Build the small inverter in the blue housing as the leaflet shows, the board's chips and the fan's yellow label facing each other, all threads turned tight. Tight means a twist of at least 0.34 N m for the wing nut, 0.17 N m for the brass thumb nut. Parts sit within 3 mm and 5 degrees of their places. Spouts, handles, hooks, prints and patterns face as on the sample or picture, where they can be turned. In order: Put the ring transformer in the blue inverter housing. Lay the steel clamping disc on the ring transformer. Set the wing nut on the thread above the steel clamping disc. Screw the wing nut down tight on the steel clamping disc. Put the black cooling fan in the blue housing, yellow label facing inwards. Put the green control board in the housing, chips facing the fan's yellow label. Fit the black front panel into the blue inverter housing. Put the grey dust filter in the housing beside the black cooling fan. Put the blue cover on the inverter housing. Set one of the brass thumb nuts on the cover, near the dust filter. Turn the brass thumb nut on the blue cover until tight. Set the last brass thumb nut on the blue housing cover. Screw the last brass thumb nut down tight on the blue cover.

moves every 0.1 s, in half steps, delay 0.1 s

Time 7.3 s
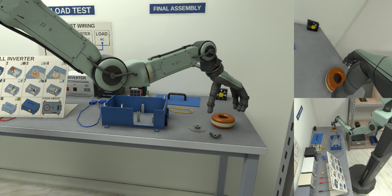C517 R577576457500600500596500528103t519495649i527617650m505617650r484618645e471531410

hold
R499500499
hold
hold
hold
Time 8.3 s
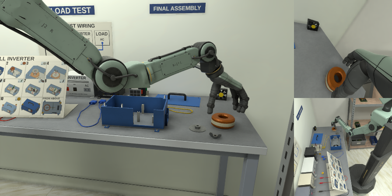C517 R577577457500600500596500528103t519495649i527617650m505617650r484618645e471532410

R500538500
R500536500
R499524499
R499512499
hold
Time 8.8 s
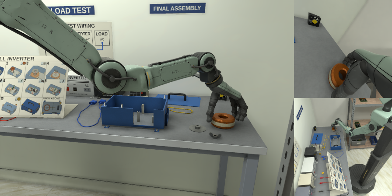C517 R577586457500600500596500528103t519495649i527617650m505617650r484618645e470533410

hold
Rt500502500i500498500m500499500r500498500
Rt500505500i500495500m500496500r500495500
Ri500495500m500495500r500495500
Rt500505500i500495500m500495500r500495500
Rt500505500i500495500m500495500r500495500
Rt500504500i500495500m500495500r500495500
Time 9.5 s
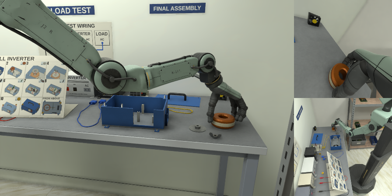C517 R577586457500600500596500528092t520501649i527611650m505612650r484612645e470533410

Rt500501500i500495500m500495500r500495500
Rt500499500i500499500m500495500r500495500
Rt500501500i500499500m500500499r500495500
Rt500517500i500491500m500497499
Rt501534498i500482500m500492499
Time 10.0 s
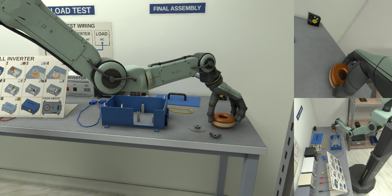C517 R577586457500600500596500528086t520502649i527607650m505607650r484604645e470533410

Rt502544495i499476499m500488499
Rt502542495i499475499
Rt502543494i499473498m500486499r500498500
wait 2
R496496501
R487492504500498500500
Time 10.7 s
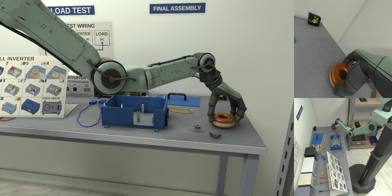C517 R577586457500600500596500528081t519506649i527606650m505607650r484601645e470533410

R467480505500494500500
R444466510500490500500
R426446513501486499500
R416426514501482499500
R410426514500482500500
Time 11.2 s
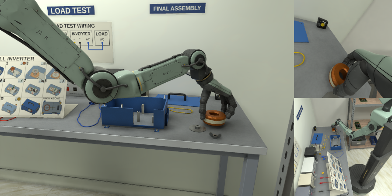C517 R565582458500600500594500534081t519506649i527607650m505607650r484601645e462541408

R409432515500482500500
R406438518500482500500
R404436516501482501500
R401440516500480503500
R401444516499480501500
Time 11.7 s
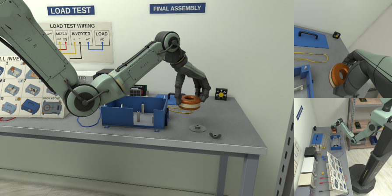C517 R539566462501600500587499550081t519506649i527607650m505607650r484601645e449549406

R400456517500480500500
R397470517501480501500
R394484517500480503500
R391490517500478503500
R390494518501478501500
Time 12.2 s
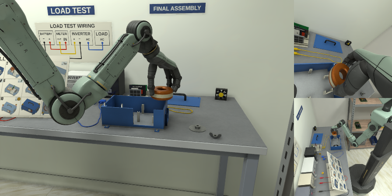C517 R511559467500600500576500565081t519506649i527607650m505607650r484601645e436555404

R390496518500478500500
R394498517500480500500t504542494m501485498
R399502516501480501500
R416510514501484501500
R439518509501488501500
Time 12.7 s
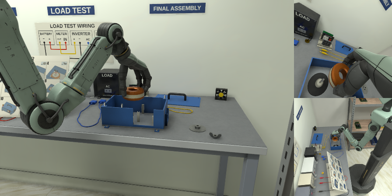C517 R482561471501600500561500579081t520506649i527607650m505607650r484601645e421560399

R464518505501492501500
R484514503
R496504501
hold
R499492499
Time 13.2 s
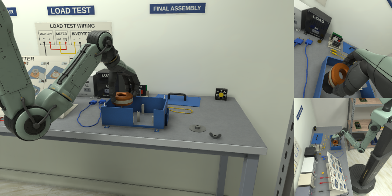C517 R472567473500600500556500583081t521506649i527607650m505607650r484601645e414562394

hold
hold
hold
Rt501542493
hold
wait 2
